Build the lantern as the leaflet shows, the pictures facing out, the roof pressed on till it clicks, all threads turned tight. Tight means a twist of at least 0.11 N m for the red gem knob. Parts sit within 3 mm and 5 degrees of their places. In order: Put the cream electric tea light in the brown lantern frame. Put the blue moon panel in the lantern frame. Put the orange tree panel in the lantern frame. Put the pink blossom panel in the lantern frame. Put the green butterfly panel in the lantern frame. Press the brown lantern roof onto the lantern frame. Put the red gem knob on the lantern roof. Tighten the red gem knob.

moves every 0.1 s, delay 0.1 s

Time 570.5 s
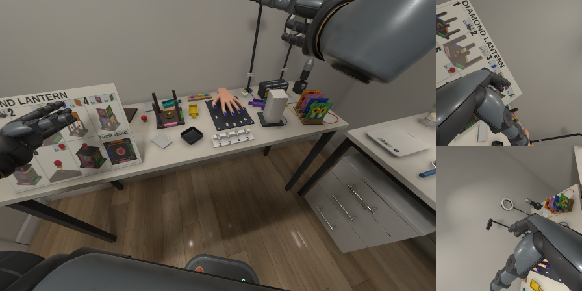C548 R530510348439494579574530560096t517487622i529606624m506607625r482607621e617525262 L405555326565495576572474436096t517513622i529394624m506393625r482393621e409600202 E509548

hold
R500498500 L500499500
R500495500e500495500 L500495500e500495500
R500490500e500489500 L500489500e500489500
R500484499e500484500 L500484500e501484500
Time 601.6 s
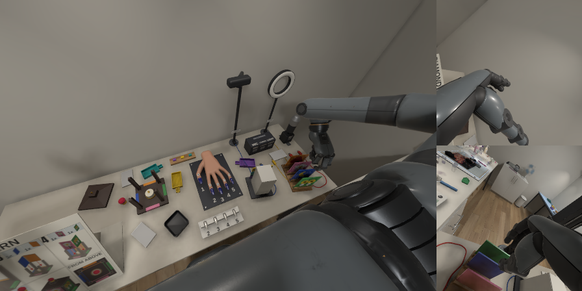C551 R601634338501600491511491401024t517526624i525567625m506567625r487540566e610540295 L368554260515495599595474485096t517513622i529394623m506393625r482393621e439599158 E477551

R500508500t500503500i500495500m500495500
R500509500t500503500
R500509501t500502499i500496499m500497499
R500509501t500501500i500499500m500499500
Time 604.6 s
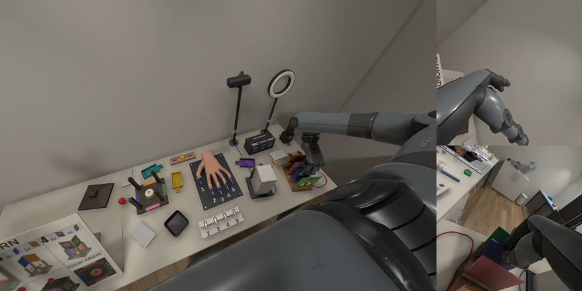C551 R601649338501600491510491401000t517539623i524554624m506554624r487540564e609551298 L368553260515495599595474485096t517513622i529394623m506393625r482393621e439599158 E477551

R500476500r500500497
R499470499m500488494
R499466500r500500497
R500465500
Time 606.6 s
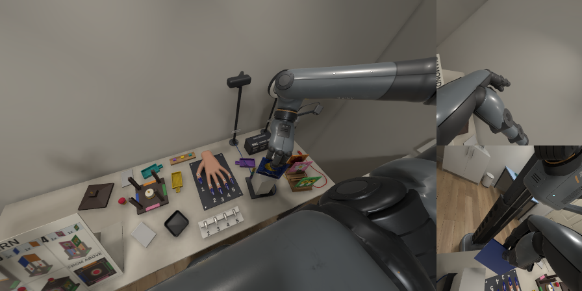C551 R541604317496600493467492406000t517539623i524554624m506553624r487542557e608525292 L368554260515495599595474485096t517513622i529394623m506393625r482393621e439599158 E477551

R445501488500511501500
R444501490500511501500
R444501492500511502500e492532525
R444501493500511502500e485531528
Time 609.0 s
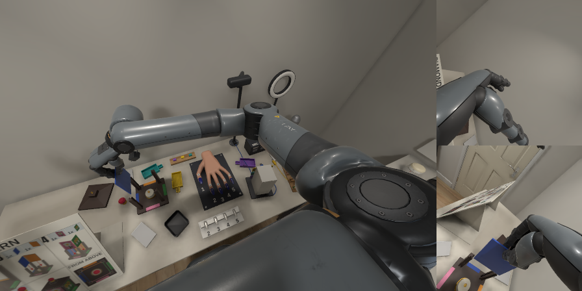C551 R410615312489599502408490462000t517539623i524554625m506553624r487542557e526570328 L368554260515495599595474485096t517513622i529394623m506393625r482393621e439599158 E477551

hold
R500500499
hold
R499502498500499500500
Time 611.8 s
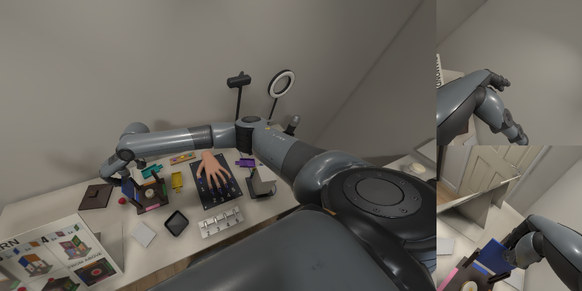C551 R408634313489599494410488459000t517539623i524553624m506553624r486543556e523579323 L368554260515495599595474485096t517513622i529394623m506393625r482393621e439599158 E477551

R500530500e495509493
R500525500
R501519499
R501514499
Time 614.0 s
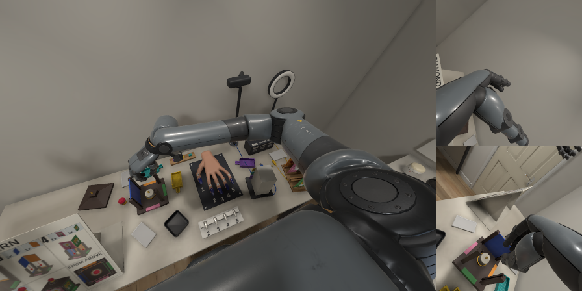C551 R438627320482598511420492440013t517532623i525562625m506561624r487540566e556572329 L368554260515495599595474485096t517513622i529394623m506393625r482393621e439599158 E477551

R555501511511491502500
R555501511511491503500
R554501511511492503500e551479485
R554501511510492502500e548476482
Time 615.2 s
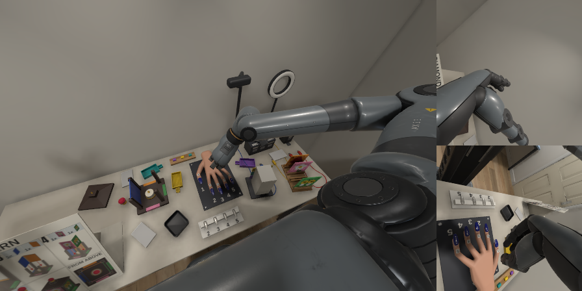C551 R506627336480590539445523419013t517532623i525562625m506561624r487540567e603543307 L368554260515495599595474485096t517513622i529394623m506393625r482393621e439599158 E477551

R553500512503493490500
R553500513501492490500
R553499514498490491500
R553499514494490492500
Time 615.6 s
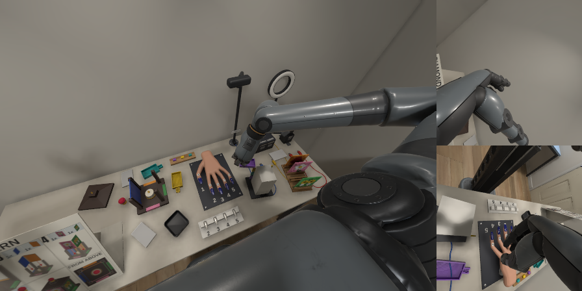C551 R529627341489591541459533415013t517532623i525562625m506561624r487540567e607534299 L368554260515495599595474485096t517513622i529394623m506393625r482393621e439599159 E477551

R552500514491489492500
R552500514488489492500
R552500515487489492500
R552500515487489492500
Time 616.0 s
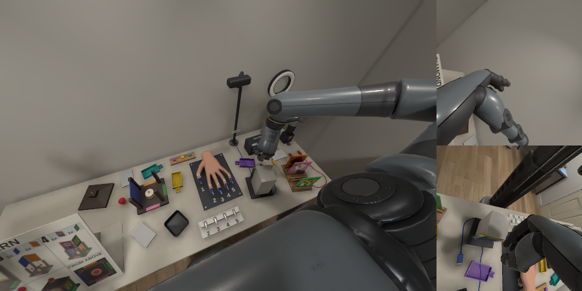C551 R552627347493596527477524406013t517532623i525562625m506561624r487540567e607534299 L368554260515495599595474485096t517513622i529394623m506393625r482393621e439599158 E477551

R552500514488490491500
R552500514488491490500
R552502514488491490500e493513513
R550505515489491490500e491514515
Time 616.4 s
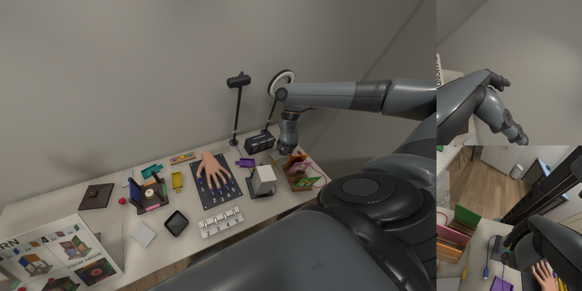C551 R574627352502600509494509401013t517532623i525562625m506561624r487540567e605539303 L368554260515495599595474485096t517513622i529394623m506393625r482393621e439599158 E477551

R549512515490491491500
R545519512491492492500
R535523509493494495500
R523522506495496497500
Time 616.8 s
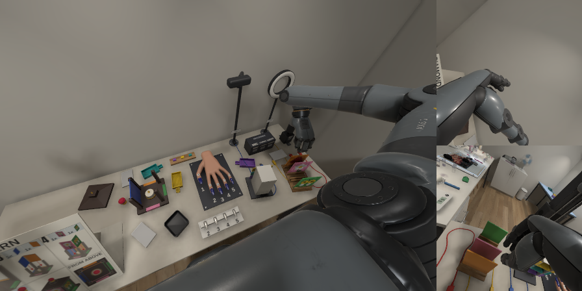C551 R595632357513599495506494400013t517532623i525562625m506561624r487540567e601548309 L368554260515495599595474485096t517513622i529394623m506393625r482393621e439599158 E477551

R512515503
hold
hold
hold
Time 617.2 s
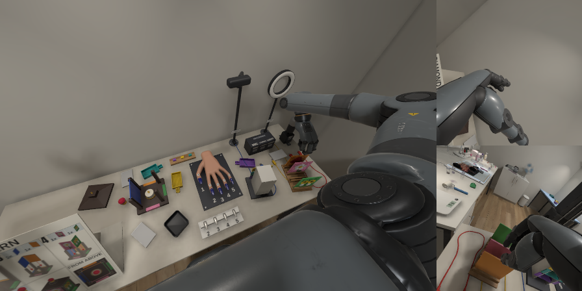C551 R599637358514599492509491401013t517532623i525562625m506561624r487540567e600551310 L368554260515495599595474485096t517513622i529394623m506393625r482393621e439599158 E477551

R499509501
R499518501500499500500
R499523500
R499522500
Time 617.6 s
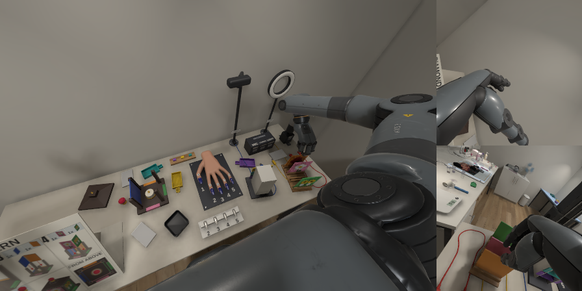C551 R599642358514599493509491401013t517532623i525562625m506561624r487540567e598554312 L368554260515495599595474485096t517513622i529394623m506393625r482393621e439599158 E477551

R499518500
R500513500
R500508500
hold
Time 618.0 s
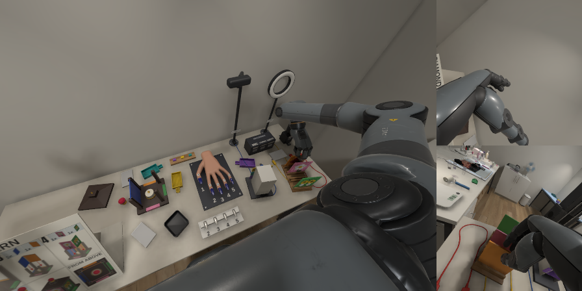C551 R599650358515599493509491401013t517532623i525562625m506561624r487540567e596558313 L368554260515495599595474485096t517513622i529394623m506393625r482393621e439599158 E477551

hold
hold
Rt500504500i500495500m500496500
hold
Rt500504500i499495500m500495500
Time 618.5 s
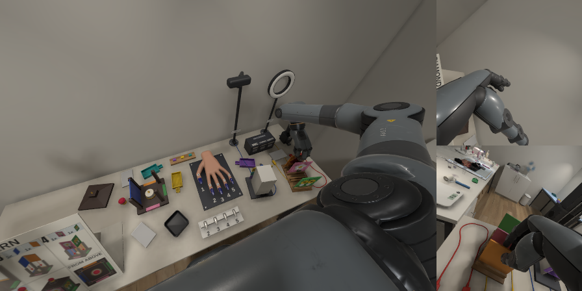C551 R599650358514599493509491401007t517535623i525558625m506559624r487540567e596558313 L368554260515495599595474485096t517513622i529394623m506393625r482393621e439599158 E477551

Rt500504500i499494500m500495500
Ri499494500m500495500
Rt500499500m500495500
Rt501509497i500495498m500497498r500500499
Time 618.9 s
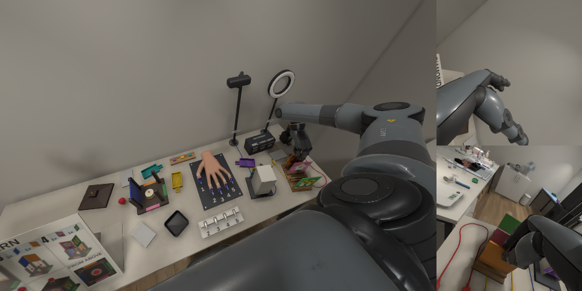C551 R599650358515599493509491401001t517536624i524554626m506554625r487540567e597558313 L368554260515495599595474485096t517513622i529394623m506393625r482393621e439599158 E477551

Rt502521491i499491495m500493495r500500497
Rt504529486i499488493m500490493
Rt504527488i499487494r500500497
R500495499t504525489i499486494m500489494r500500497
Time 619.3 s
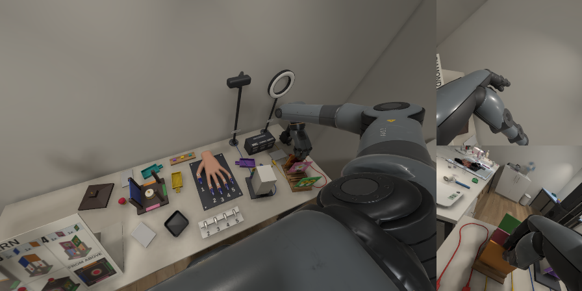C551 R599650358514599493509491401000t517539622i524554624m506554624r487540564e596558313 L368554260515495599595474485096t517513622i529394623m506393625r482393621e439599158 E477551

R500485500r500500497
R500475500i499485494r500500497
R500469500
R500465500r500501497
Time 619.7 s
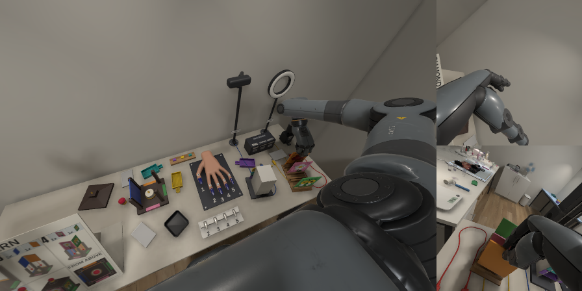C551 R599641358515599493510491401000t517539622i524554625m506554624r487540560e599553311 L368554260515495599595474485096t517513622i529394623m506393625r482393621e439599158 E477551

R500464500
R499463500
R499460499i499485493r500501499
R492457497500504500500
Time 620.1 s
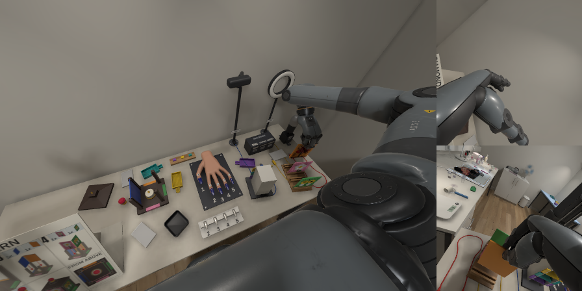C551 R598624358515599493510492401000t517539622i524554625m506554624r487541558e602545307 L368554260515495599595474485096t517513622i529394623m506393625r482393621e439599158 E477551

R483455493500509500500
R471460489500514500500
R460470485500519501500r500501499
R453482482499523501500e501485494
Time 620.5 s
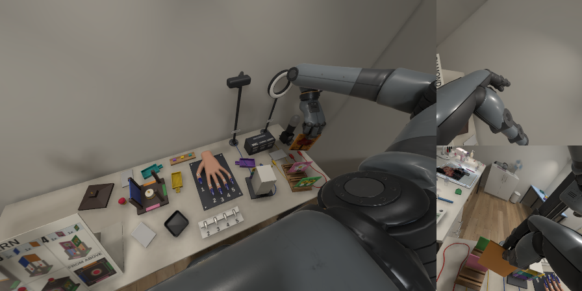C551 R587608354513599491490493401000t517539623i524554625m506554624r487542557e604537304 L368554260515495599595474485096t517513622i529394623m506393625r482393621e439599159 E477551

R449492481499525501500e501489495
R447497481500526501500
R448500480500526501500
R448501479500526501500
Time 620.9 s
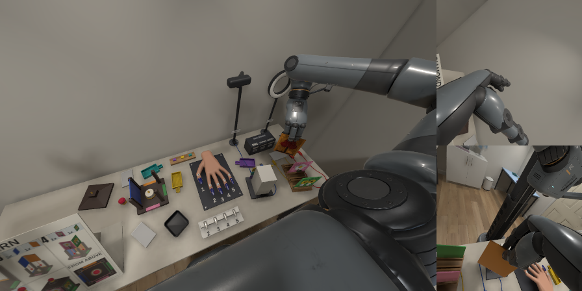C551 R565605345509599487455493411000t517539623i524554625m506554624r486543556e605532301 L368554260515495599595474485096t517513622i529394623m506393625r482393621e439599158 E477551

R447501479500526502500
R447501480500527502500
R447501481500526501500
R445501483501526501500
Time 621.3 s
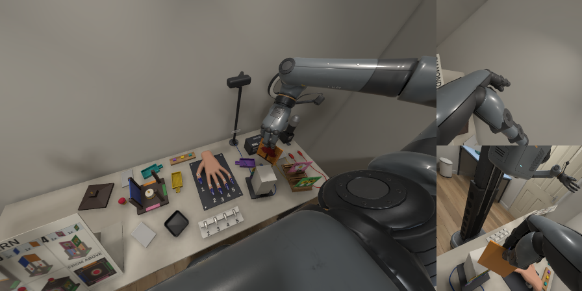C551 R542605336503599485426492434000t517539623i524554625m506554624r486543556e607529297 L368554260515495599595474485096t517513622i529394623m506393625r482393621e439599158 E477551

R445501486501526502500
R445501487501526502500
R444501489501526501500
R444501491501526501500
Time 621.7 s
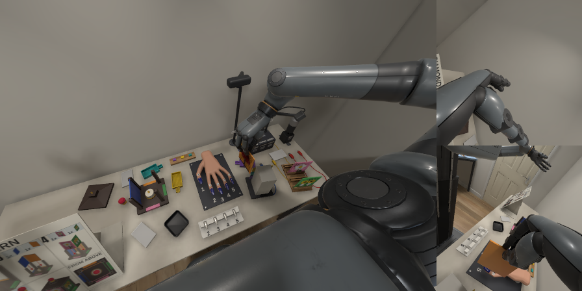C551 R519605331497599487406493465000t517539623i524554625m506554624r486543556e607529297 L368554260515495599595474485096t517513622i529394623m506393625r482393621e439599158 E477551

R443501492501526501500
R452500493501521502500
R466499495501515502500e495505510
R477500497501510502500
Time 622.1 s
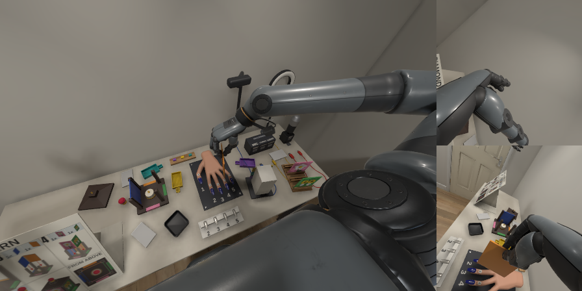C551 R500605328493599489400493495000t517539622i524554625m506554624r486543556e605532302 L368554260515495599595474485096t517513622i529394623m506393625r482393621e439599158 E477551

R481501497501508501500
R482501498501508500500e500519507
R481501496501506500500e500537508
R479501496500508501500e500560506 Le500500499
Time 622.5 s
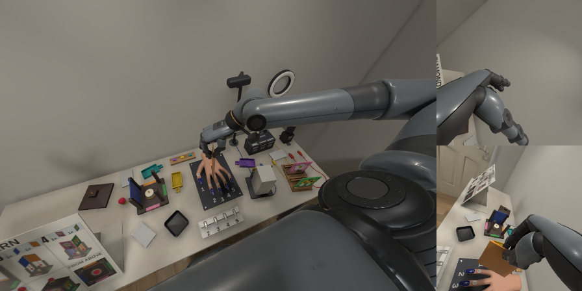C551 R492606326492599490400493505000t517539622i524554625m506554624r486543556e603541306 L368554260515495599595474485096t517513622i529394623m506393625r482393621e439599158 E477551

R470500499501514501500e490576509
R461499502501519500500e475568517
R451499502501522500500e459556524
R445500501501523500500
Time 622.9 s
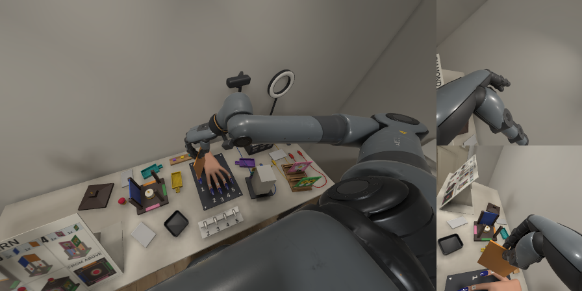C551 R475605326490599492405492530000t517539622i524554625m506554624r486543556e593569313 L368553260515495599595474485096t517513622i529394623m506393625r482393621e438599158 E477551

R442500501502523500500
R441499501502523500500
R442499500502523500500
R443500500502523500500
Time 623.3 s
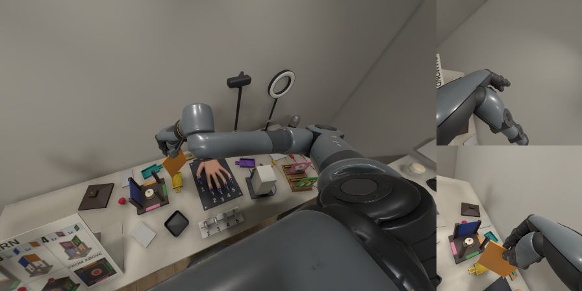C551 R452605327488599497421492561000t517539622i524554625m506554624r486543556e565584322 L368554260515495599595474485096t517513622i529394623m506393625r482393621e439599158 E477551

R442501500502523500500
R442503501501523499500
R444509500501522499500e430496495
R447516500502521499500
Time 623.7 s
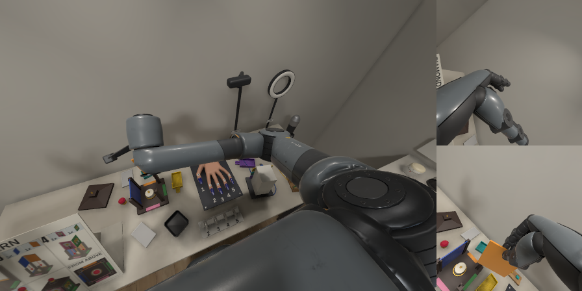C551 R427607328489599501446493584000t517539622i524554625m506554624r486543556e533586321 L368554260515495599595474485096t517513622i529394623m506393625r482393621e439599158 E477551

R458521501502517500500
R469523500502512500500e465493490
R484517501502506500500
R495507501501502500500
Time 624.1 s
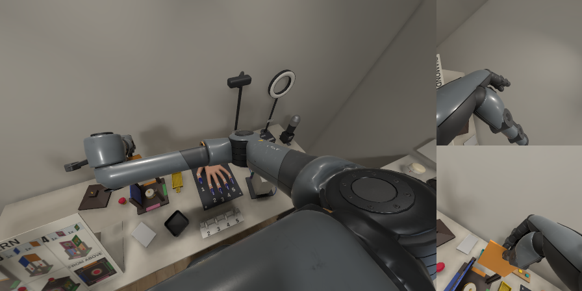C551 R414615328490599505463491593000t517539622i524554625m506554624r486543556e518584317 L368554260515495599595474485096t517513622i529394623m506393625r482393621e439599158 E477551

hold
R500500500
hold
hold
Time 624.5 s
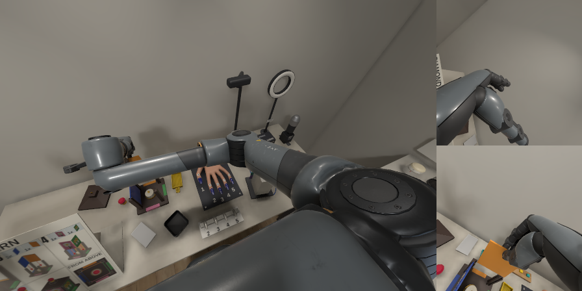C551 R413616328490599505464491593000t517539622i524554625m506554624r486543556e517584317 L368554260515495599595474485096t517513622i529394623m506393625r482393621e439599158 E477551

R500502500501498501500
R500504500502496502500
R500506500502497502500
R500506500
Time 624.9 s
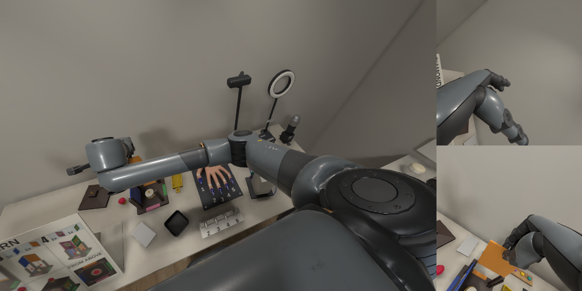C551 R413617328487599507460489591000t517539623i524554625m506554624r486543556e519585317 L368554260515495599595474485096t517513622i529394623m506393625r482393621e439599158 E477551

R500505500
R499503500
hold
R499501499
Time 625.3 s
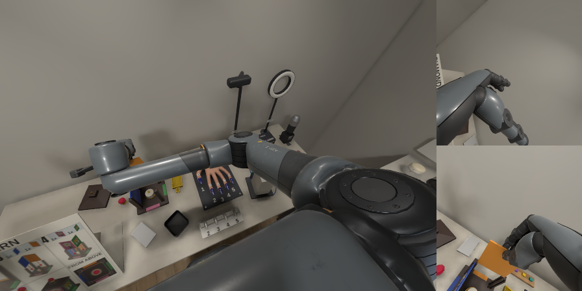C551 R413619328487599507460489591000t517539622i524554625m506554624r486543556e519586317 L368554260515495599595474485096t517513622i529394623m506393625r482393621e439599158 E477551

R499501499
R499502500
R500503500
R501505500500500501500
